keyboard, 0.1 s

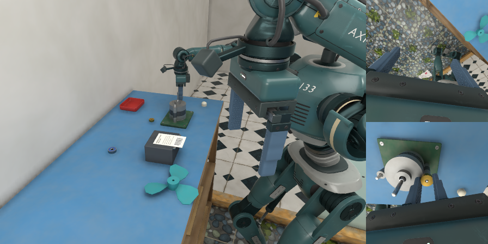R -6 528 1196, 0 100 0, -4 0 100, 24. L 104 220 329, 0 100 0, -19 0 98, 110. Base. Camera 635, 1 49 87, 100 -1 0

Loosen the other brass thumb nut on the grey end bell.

R> x24
